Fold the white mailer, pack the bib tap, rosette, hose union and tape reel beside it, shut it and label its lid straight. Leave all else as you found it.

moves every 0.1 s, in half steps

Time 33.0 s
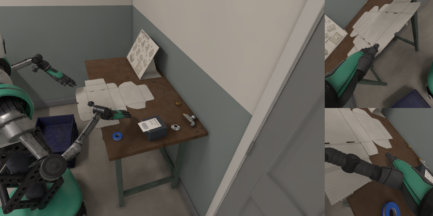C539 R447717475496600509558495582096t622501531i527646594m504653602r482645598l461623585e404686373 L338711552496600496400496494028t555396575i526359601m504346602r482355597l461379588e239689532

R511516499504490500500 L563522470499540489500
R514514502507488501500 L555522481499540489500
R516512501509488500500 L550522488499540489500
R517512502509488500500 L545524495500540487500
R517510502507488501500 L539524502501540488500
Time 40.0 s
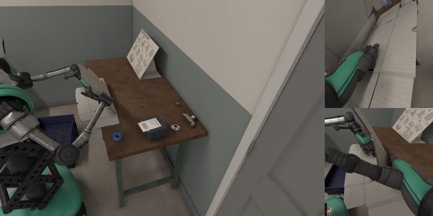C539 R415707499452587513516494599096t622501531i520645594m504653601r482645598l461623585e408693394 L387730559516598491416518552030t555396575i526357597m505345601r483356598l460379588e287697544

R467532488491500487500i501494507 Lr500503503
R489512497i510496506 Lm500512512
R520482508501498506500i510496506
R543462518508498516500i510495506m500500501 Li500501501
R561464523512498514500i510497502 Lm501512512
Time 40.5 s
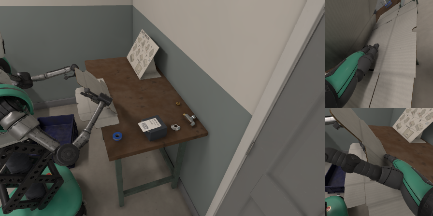C539 R417705500451586514516493598096t622501531i530640601m505654601r482645598l461623585e408692394 L387730559516598491416518552030t555396575i526357597m505346601r483356598l460379588e287697544

R566478524512498505500i506501497 Lm501513512
R573492523510498497500i501505493m500500499 Lm500513513r500502503
R574498522511498495500i492507491m500501498 L496516500
R574504513509500491500i490507492m500500499 Li501501502r500502502
R572508504510500488500i489502498 Lm500513513r500501502
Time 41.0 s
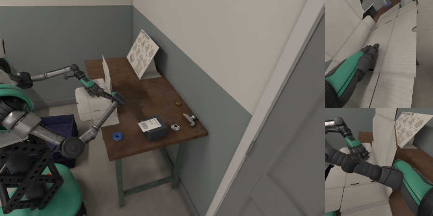C539 R435703504453586521514484598096t622501531i526648590m505654601r482645598l461623585e412690403 L387730559516598491417518552030t555396575i527357597m505346601r482356598l460379588e287697544

R573518485507500483500i493498503m500499501 L496508500i501501501
R573526467505502479500i501496506 L496498497i501500500m500514513l500501500
R565524442502504479500i505497505 L498484496m500514513r500501501
R550516423502506479500i505498503 L494472501i499500500
R527504403500508478500 L471460517505500511500i499500500r500499498l499496495
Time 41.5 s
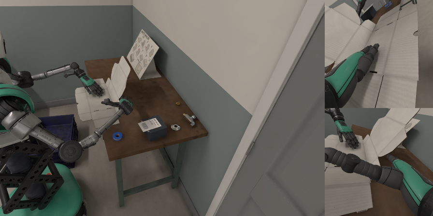C539 R452708491469592526514478597096t622501531i526644597m505653602r482645598l461623585e412689397 L387726559513599492416515552025t555396575i527357598m504356611r482357600l461382591e287696545

R503496393498508479500i501500500 L449452535507500514500
R473488404493512479500i501500500 L442436550510500515500m500496497r500499498
R447484433491514478500 L451426557507500514500m500491493r500499499
R419478479488518477500 L463426559507498514500m500490491
R409476515487520480500 L474434563507498514500m500493492
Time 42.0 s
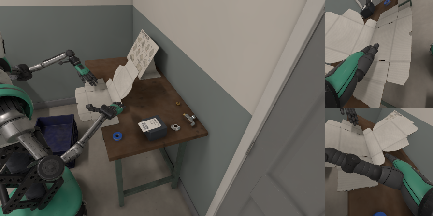C539 R441705475491597521522481596096t622501531i527644597m505653602r482645598l461623585e404684371 L374710572501600499415501552028t555396575i527357597m504350606r482355597l460380588e283688552

R434480525492514488500 L489438571507496514500m500496495
L499444581506492512500
R496500502 L504452590505492511500
R502502499500500500500 L500462592507492510500
L498478562
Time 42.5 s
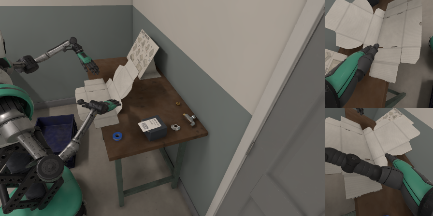C539 R435703478496598519525483595096t622501531i527644597m505653602r482645598l461623585e404682369 L373699592492600504412491547029t555396575i527357597m504347602r482355597l460379588e294675559

hold
hold
hold
L500500500
Rt499498504i499499500
Rt490485527i498496504m500497503
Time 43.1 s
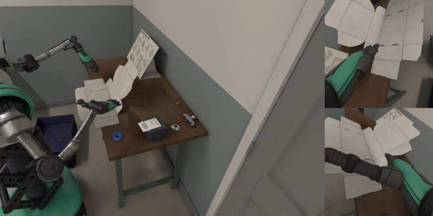C539 R435703478496598519525483595096t622500532i527643597m505653602r482645598l461623585e404682369 L373698595491599505412490547029t555396575i527357597m504347602r482355597l460379588e295673559

Rt472474548i496494506m500493504r502496503l502501500
Rt449470556i495491507m499483506r504492505l504501500
Rt429478546i496492505m499483503r504492504l506501499
Rt423490527i498493504m500490501r503492503l506501499
Rm500494500
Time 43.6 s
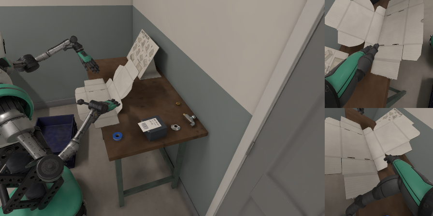C539 R435703478496598519525483595096t556464602i521632606m504634608r486636603l467623585e404682369 L373698595491599505412490547029t555396575i527357597m504347602r482355597l460379588e295673559

Rt472501502i500498501m500497500r501496501
Rt492500499
Rt497500499 Lt504502500i500501500l501500500
Lt524521509i498504503m500503502r500501501
Lt530554525i496507505m500508504r502502502l502499499
